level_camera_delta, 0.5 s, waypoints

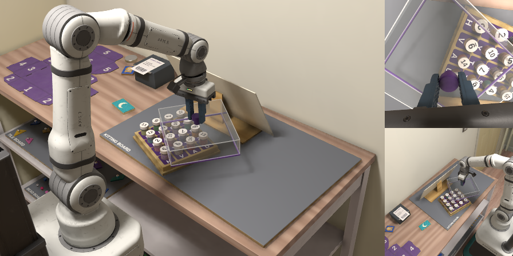R -31 822 1206, 1 100 0, -82 1 57, 28. Base. Camera 996, -3 58 81, 100 5 0

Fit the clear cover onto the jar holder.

R432507569500466500490 B500500500
